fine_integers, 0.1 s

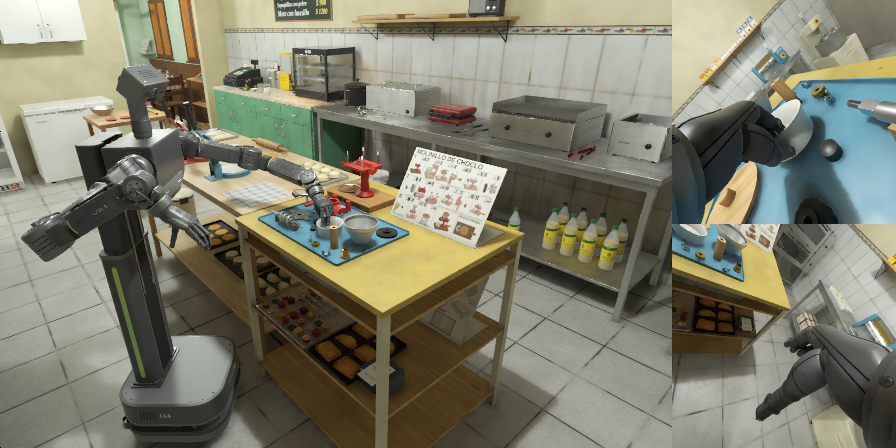R 332 -462 221, 0 0 -100, 100 0 0, 81, tips 13 -10 103, 18 89 104, 3 90 105, -11 90 102, -24 88 86. L 665 64 36, 17 -31 -93, -43 83 -36, 0, tips 13 -33 104, 20 -43 105, 3 -43 105, -8 -34 51, -17 -33 46. Base. Camera 761 -1521 765, -3 91 -42, 100 2 -3
33224,-46172,22092,-22188,-22202,18,8060,1252,-1035,10329,1775,8899,10427,330,8962,10528,-1055,8990,10218,-2367,8784,8576,66517,6441,3584,-7173,29190,-5368,0,1263,-3310,10401,2021,-4317,10529,299,-4321,10481,-829,-3391,5141,-1731,-3325,4630,0,0,0

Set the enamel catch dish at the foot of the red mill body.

33212,-46171,22097,-22205,-22212,18,8060,1252,-1034,10329,1776,8898,10428,330,8961,10529,-1056,8989,10218,-2367,8783,8577,66545,6382,6401,-7157,29191,-5377,57,1569,-5735,9227,1658,-3104,9981,441,-3147,9761,-839,-3401,5047,-1737,-3324,4483,7,8,-6
